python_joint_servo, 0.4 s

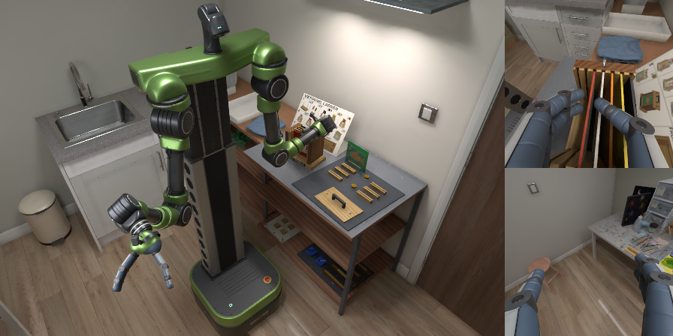R joints 56 11 132 57 -94 77, 473 -558 457, 71 -50 -50, -57 -82 0, 126, tips 0 -75 146, 12 74 147, -12 74 147. L joints 89 -1 103 131 72 -4, -93 611 195, -74 -23 -63, -23 97 -9, 14, tips 0 16 145, 12 -15 147, -12 -15 147. Torso joints 740. Base. Camera 1136 -629 1331, -64 45 -63, 60 80 -4
right.servo_j([0.975, 0.183, 2.308, 0.995, -1.640, 1.345])
right.gripper.move(0.126)
right.move_thumb(0.000, -0.075, 0.146)
right.move_index(0.012, 0.074, 0.147)
right.move_middle(-0.012, 0.074, 0.147)
left.servo_j([1.551, -0.020, 1.805, 2.284, 1.257, -0.078])
left.gripper.move(0.014)
left.move_thumb(0.000, 0.016, 0.145)
left.move_index(0.012, -0.015, 0.147)
left.move_middle(-0.012, -0.015, 0.147)
torso.move(0.740)
base.move(0.000, 0.000, 0.000)

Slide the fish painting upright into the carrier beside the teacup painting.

left.servo_j([1.551, -0.017, 1.829, 2.291, 1.276, -0.100])
left.move_thumb(0.000, 0.016, 0.146)
left.move_middle(-0.012, -0.015, 0.146)
